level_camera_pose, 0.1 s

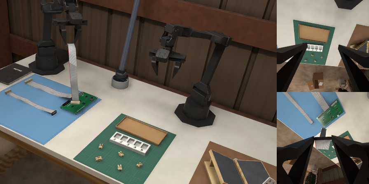R -247 550 1332, 5 99 -15, 89 2 45, 37. L 184 592 1180, 3 100 -3, 94 -4 -35, 66. Camera 1692, 6 50 86, 99 -12 0
R438637583505599485589502545037 L546648545503600497594496465066

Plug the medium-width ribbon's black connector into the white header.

R436637586508599490594496534032
